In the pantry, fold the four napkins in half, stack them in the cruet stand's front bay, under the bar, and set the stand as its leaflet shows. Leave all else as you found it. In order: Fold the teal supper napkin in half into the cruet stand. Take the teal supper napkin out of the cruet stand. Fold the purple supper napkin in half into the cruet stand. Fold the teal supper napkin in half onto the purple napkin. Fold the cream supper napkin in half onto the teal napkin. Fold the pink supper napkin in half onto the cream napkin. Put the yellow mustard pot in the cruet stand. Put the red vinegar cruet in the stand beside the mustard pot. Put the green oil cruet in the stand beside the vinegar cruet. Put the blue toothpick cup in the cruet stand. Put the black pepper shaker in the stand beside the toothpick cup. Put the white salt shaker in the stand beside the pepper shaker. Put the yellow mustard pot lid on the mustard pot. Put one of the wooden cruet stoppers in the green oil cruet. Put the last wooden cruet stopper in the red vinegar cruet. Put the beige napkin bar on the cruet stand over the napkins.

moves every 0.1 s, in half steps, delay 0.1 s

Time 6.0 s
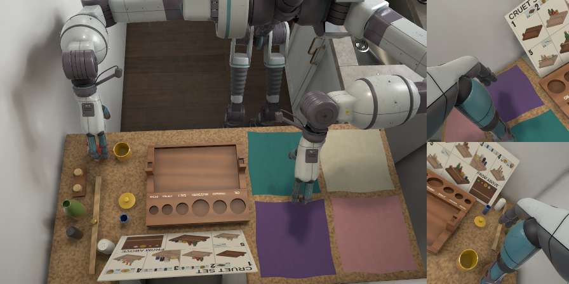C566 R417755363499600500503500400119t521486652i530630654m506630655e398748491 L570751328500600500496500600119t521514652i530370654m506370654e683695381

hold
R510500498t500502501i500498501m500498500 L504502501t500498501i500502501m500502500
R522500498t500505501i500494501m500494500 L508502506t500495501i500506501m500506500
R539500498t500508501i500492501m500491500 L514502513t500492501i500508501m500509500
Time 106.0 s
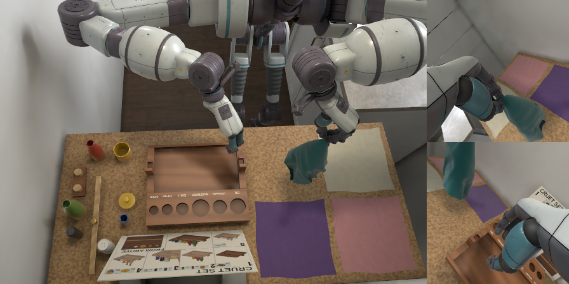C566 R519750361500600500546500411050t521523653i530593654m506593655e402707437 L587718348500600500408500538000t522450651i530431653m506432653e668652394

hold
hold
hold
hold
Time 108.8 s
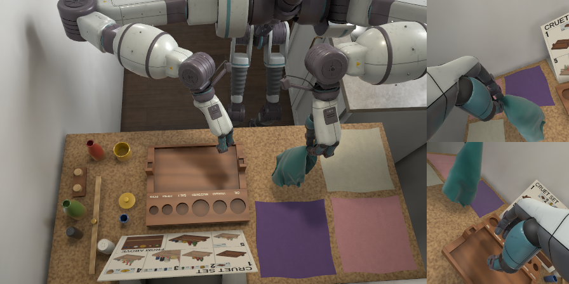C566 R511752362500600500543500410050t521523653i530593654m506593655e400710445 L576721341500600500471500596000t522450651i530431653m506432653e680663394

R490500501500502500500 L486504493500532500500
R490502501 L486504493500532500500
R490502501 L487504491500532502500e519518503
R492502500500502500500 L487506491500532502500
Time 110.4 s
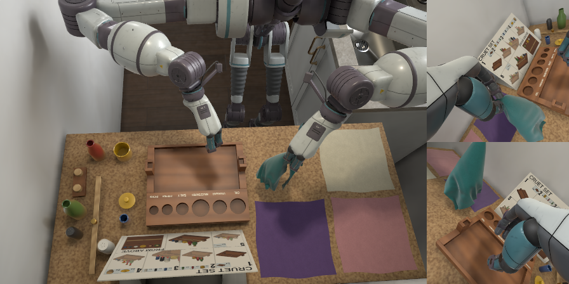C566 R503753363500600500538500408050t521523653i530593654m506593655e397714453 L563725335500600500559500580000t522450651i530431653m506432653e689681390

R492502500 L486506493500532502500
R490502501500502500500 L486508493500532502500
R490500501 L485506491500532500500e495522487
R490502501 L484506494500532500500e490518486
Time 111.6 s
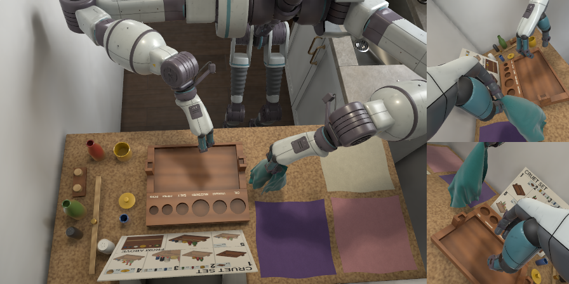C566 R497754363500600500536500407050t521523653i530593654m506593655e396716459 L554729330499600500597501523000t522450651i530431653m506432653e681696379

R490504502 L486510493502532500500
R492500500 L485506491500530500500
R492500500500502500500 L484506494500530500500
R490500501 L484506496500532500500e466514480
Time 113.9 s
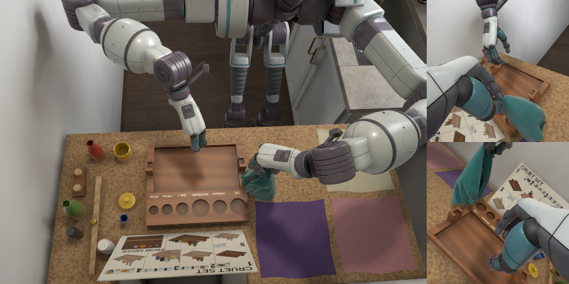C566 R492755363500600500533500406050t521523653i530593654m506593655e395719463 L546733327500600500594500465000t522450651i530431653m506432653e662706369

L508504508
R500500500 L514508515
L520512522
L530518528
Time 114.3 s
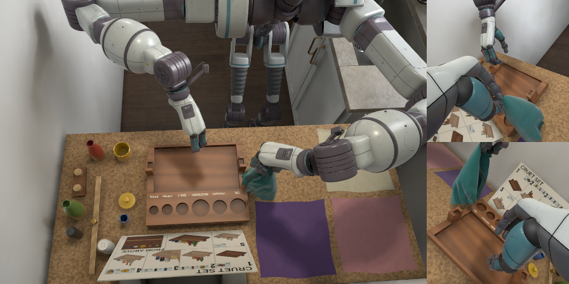C566 R491755363500600500533500406050t521523653i530593654m506593655e395719463 L549734330500600500594500465000t522450651i530431653m506432653e666708370

L535522532
L535526532
L535528532
L535532530e542516520
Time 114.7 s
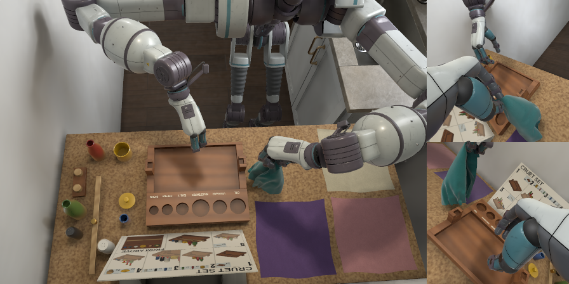C566 R492755363500600500533500406050t521523653i530593654m506593655e395719464 L556739337500600500594500465000t522450651i530431653m506432653e675712374

L533534531e540512521
L532536529
L532536529
L532536527
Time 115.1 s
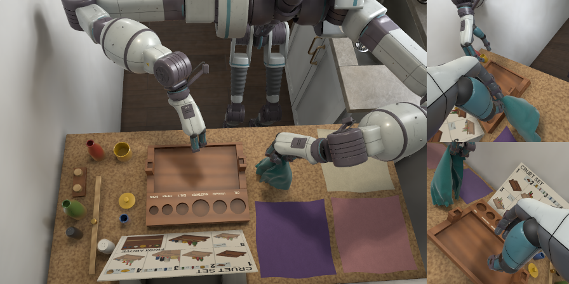C566 R491755363500600500533500406050t521523653i530593654m506593655e395719463 L563747343500600500594500465000t522450651i530431653m506432653e684715378

L532536527
L529538526
L529538526e533518523
L530538528e533514525
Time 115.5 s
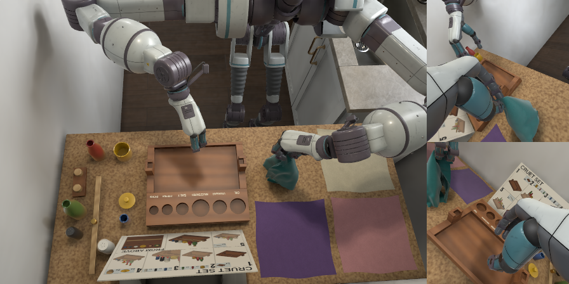C566 R491755363500600500533500406050t521523653i530593654m506593655e395719463 L569755349500600500594500465000t522450651i530431653m506432653e691720383

L530540528e534516527
L530538528e534518527
L532538527502500500500e532518527
L532538529
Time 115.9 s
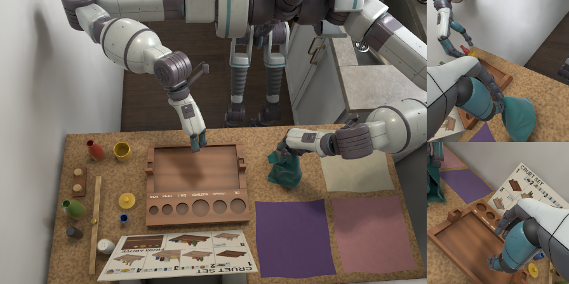C566 R491755363500600500533500406050t521523653i530593654m506593655e395719463 L575763355500600500594500465000t522450651i530431653m506432653e698724389

L532534529
L531536531
L531534531
L531532531
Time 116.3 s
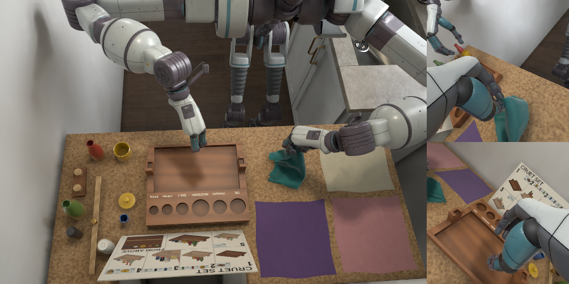C566 R491755363500600500533500406050t521523653i530593654m506593655e395719464 L582770361500600501594500465000t522450651i530431653m506432653e705727396

L532534529
L533534531e532508535
L533534531
L531534531
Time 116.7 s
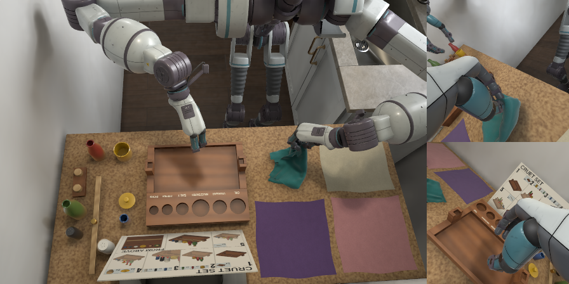C566 R492755363500600500533500406050t521523653i530593654m506593655e395719464 L589777367500600501594500465000t522450651i530431653m506432653e712730403

L531534531
L531534531
L531532531
L533532531
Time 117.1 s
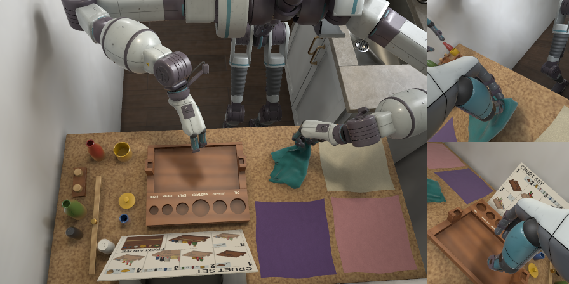C566 R491755363500600500533500406050t521523653i530593654m506593655e395719464 L595784374500600501594501465000t522450651i530431653m506432653e718733411

L531532531
L526528529e521502534
L522522521e517498527
L514514515
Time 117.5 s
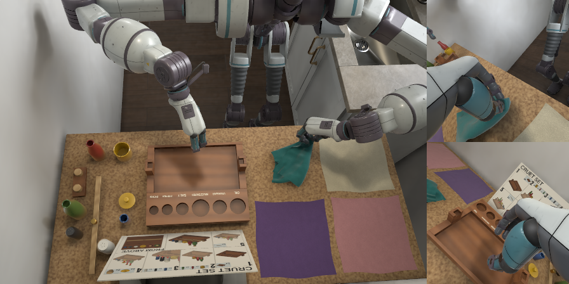C566 R492755363500600500533500406050t521523653i530593654m506593655e395719464 L601790380500600501594500465000t522450651i530431653m506432653e723734419

L509510510
hold
L502502501
hold
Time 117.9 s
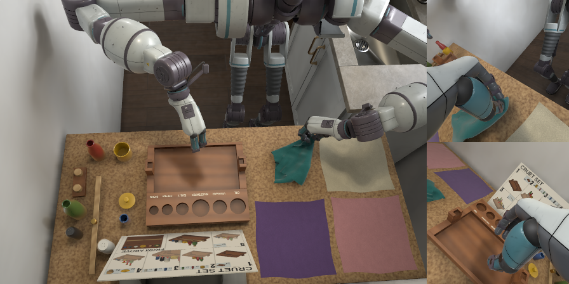C566 R491755363500600500533500406050t521523653i530593654m506593655e395719463 L602792381500600501594501465000t522450651i530431653m506432653e724734420

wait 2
R501500498500502498500t500501500m500499500 L497494497
R505500497501502496500 L494488493
R511502493502502491500t500505499i500498500m500498499 L491478488
R515504488502504485500t500502500i500499500m500498500 L485470483
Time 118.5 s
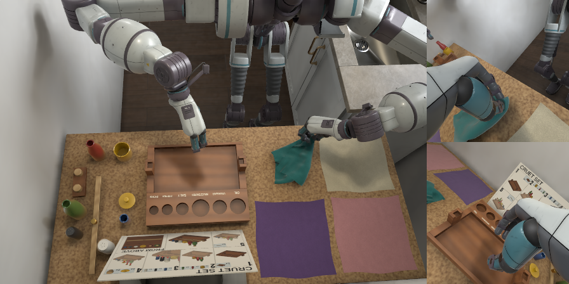C566 R493755363503600500532499405048t521524653i530593654m506592654e395719463 L601789380500600501594501465000t522450651i530431653m506432653e723734419

R521504484503506481500i500501500m500499500 L482458478
R525504483505506478500t500503500i500498500m500499500 L479450474
R526506481504506476500t500500501i500499500 L479444472e479476466
R526506481504506474500t500501500i500499500m500499500 L479444472e477474465
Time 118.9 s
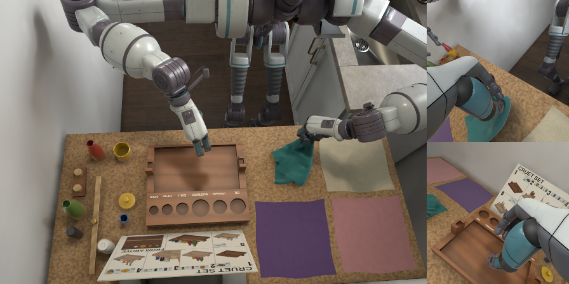C566 R499756359518598503528498404043t521527653i530591654m506591654e396718461 L597779375500600501594501465000t522450651i530431653m506432653e719730412

R526506481504506474500t500499500i500499500 L479444472e477476467
R527506483504506474500 L479444472e478478469
R527506483504506474500t500499500 L481444472
R527506483504506474500 L481444472
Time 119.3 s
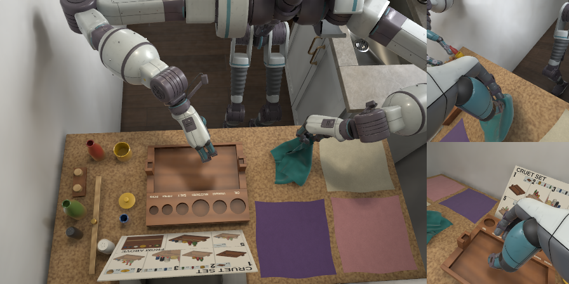C566 R505757356536593505524496403043t521526653i530590654m506590654e396718460 L593767369500600501594500465000t522450651i530431653m506432653e714725406

R526506481504506474500 L481444472
R526506481504508474500 L481442474
R529508482504508474500 L483442473e477470473
R529508482504506474500 L483442473e477468475
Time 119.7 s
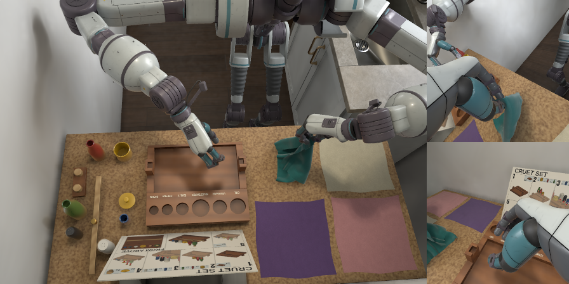C566 R512758352552585506518496402044t521526653i530590654m506590654e396718457 L589755363500600501594501465000t522450651i530431653m506432653e709721400

R527508483504506474500 L483442473e475468475
R526506481502506475500e503504489 L485442475
R529508482504506476500 L485442475
R529508482504506476500 L485442473
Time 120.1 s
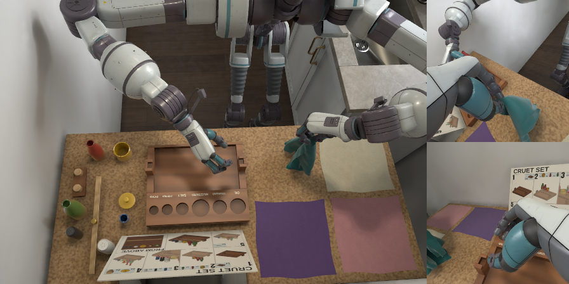C566 R518760348567574506514496401044t521526653i530590654m506590654e397719454 L586743358500600501594501465000t522450651i530431653m506432653e704715395

R528506481504508474500 L485438473e474464480
R527510483504508474500 L485442475
R529508482504506474500 L486440477
R529510482504506476500 L488444476
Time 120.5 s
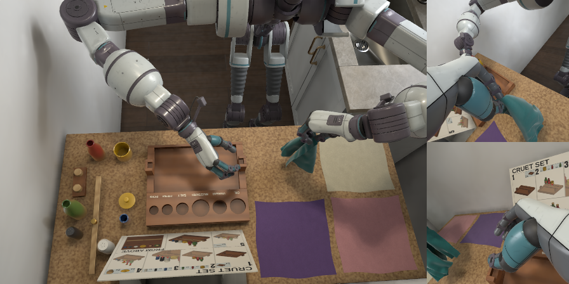C566 R525761344579561505509497400044t521526653i530590654m506590654e398718449 L582730352500600501594501465000t522450651i530431653m506432653e699709390

R529508482504508474500 L487440474
R529508482504508476500 L487442474e473464484
R523508486503506479500 L489448480e476466487
R518506489502504483500e508498475 L492458485
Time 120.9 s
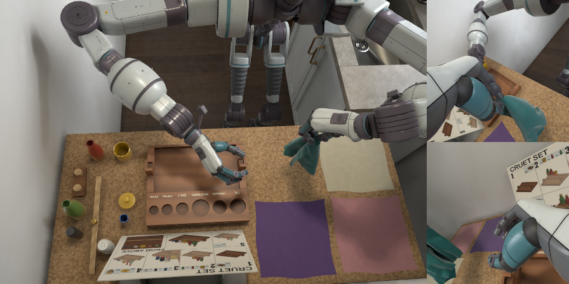C566 R531762341588547503504499400044t521526653i530590654m506590654e399719443 L580718347500600501594501465000t522450651i530431653m506432653e693702387

R513504493501504487500 L496472491
R509498494502502491500 L498480492
hold
hold
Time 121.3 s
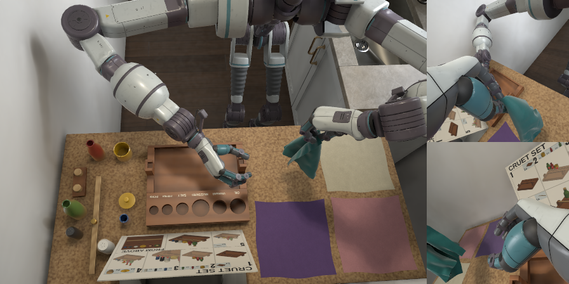C566 R533762339591541502503500400044t521526653i530590654m506590654e400718441 L579714346500600501594501465000t522450651i530431653m506432653e691700385

R500502500
hold
hold
hold
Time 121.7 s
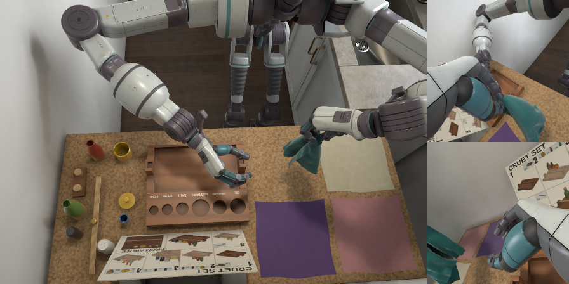C566 R533762339591541502502501400044t521526653i530590654m506590654e400718441 L579714346500600501594500465000t522450651i530431653m506432653e691700385

hold
hold
hold
hold
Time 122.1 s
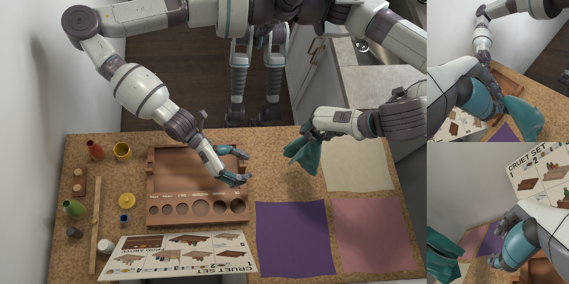C566 R533762339591541502502501400044t521526653i530590654m506590654e400718441 L579714346500600501594500465000t522450651i530431653m506432653e691700385

hold
hold
hold
hold
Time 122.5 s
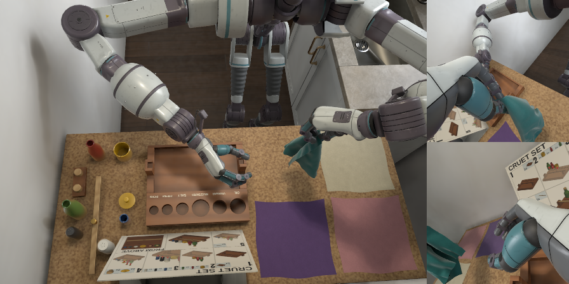C566 R533762339591541502502501400044t521526653i530590654m506590654e400718441 L579714346500600501594500465000t522450651i530431653m506432653e691700385

hold
hold
hold
hold
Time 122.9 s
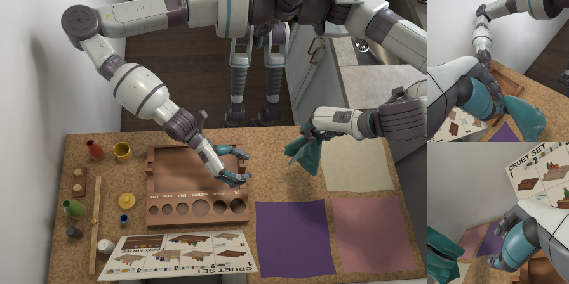C566 R533762339591541502502501400044t521526653i530590654m506590654e400718441 L579714346500600501594500465000t522450651i530431653m506432653e691700385

hold
hold
hold
hold
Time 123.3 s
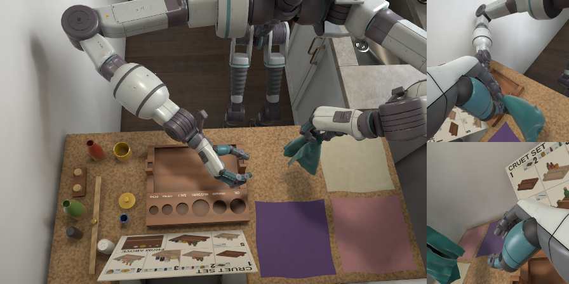C566 R533762339591541502502501400044t521526653i530590654m506590654e400718441 L579714346500600501594500465000t522450651i530431653m506432653e691700385

hold
hold
hold
hold
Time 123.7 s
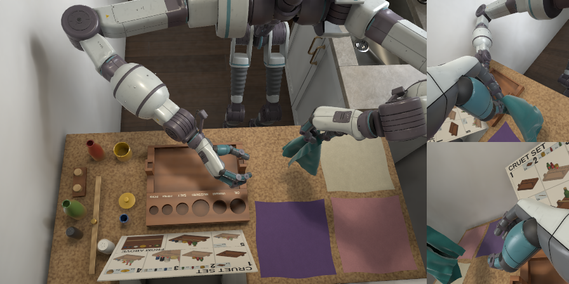C566 R533762339591541502502501400044t521526653i530590654m506590654e400718441 L579714346500600501594500465000t522450651i530431653m506432653e691700385

hold
hold
hold
hold
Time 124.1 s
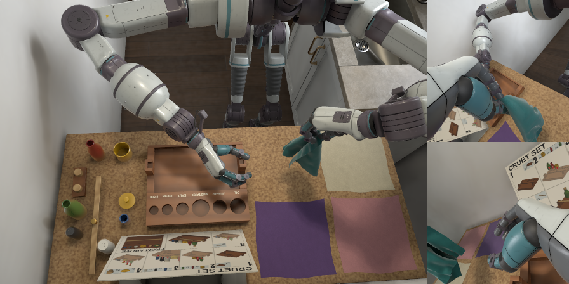C566 R533762339591541502502501400044t521526653i530590654m506590654e400718441 L579714346500600501594500465000t522450651i530431653m506432653e691700385

hold
hold
hold
hold
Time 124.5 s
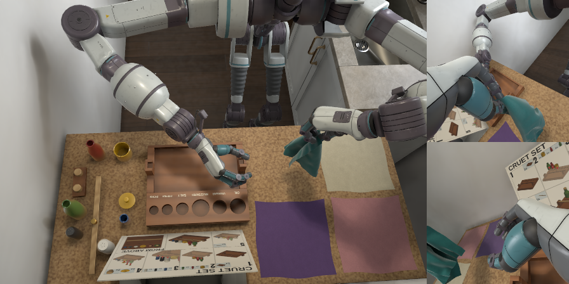C566 R533762339591541502502501400044t521526653i530590654m506590654e400718441 L579714346500600501594500465000t522450651i530431653m506432653e691700385

hold
hold
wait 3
Rt500504500i500498500m500497500 L500500500500502500500
R504498499500498500500t500505500i500496500m500495500 L500500500500506500500
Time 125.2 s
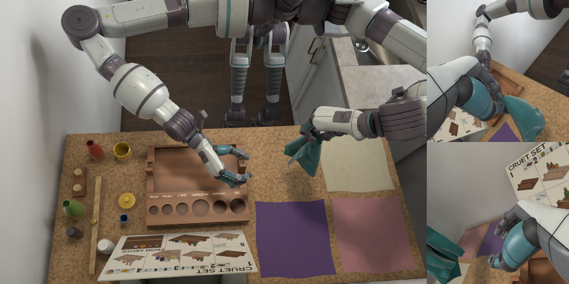C566 R533762339591541502502501400042t521527653i530590654m506589654e400718441 L579714346500600501594500465000t522450651i530431653m506432653e691700385

R506498500500496500500t500505500m500495500 L500500500500510500500
R510498499500494498500t500505500i500496500m500495500e503490487 L500500498500512500500
R512498497501492498500i500496500e503498487 L500500498500516500500
R512496499501490498500t500501500i500501500m500499500e505510486 L500498500500518500500
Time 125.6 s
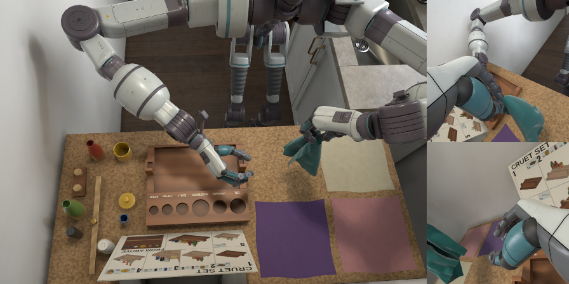C566 R535762339591540506506501400030t522533653i530584654m506583654e401717438 L579714346500600501590501457000t522450651i530431653m506432653e689701384

R514496499501490498500t500504499i500498500m500499500e505520486 L500502500500520498500
R514492499499490496500t500501500i500499500e503522489 L500498500500522498500
R516494500499490496500t500501500i501500500 L498500500500522500500
R515496500501490496500t500499500i500499500 L500502500500520500500
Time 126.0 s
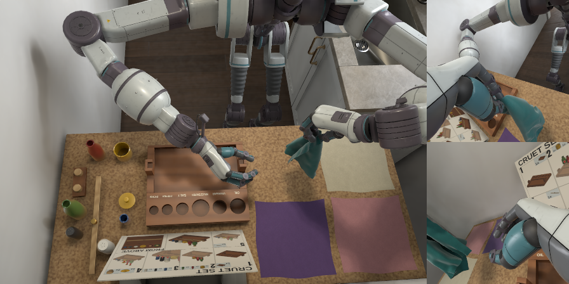C566 R539760340591538513514501401028t522535653i530583654m506582654e402721436 L579714346500600500582500443000t522450651i530431653m506432653e685702381

R516496500501490498500 L500502500500520500500
R516496500501488498500 L500500500500522500500
R516494500501488496500 L498500500500522498500
R514496499501490496500 L500500500500520498500e481492490
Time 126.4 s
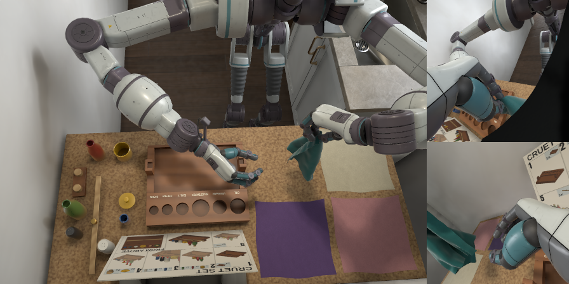C566 R542760340591536521522502402028t522534653i530583654m506582654e403725432 L579714346500600500573500431000t522450651i530431653m506432653e681703378

R514496499499490496500 L498500500500520498500
R516494500500490498500 L500498500500522500500
R516494500501490498500 L500500500500522500500
R516494498501490496500 L502500500500520500500
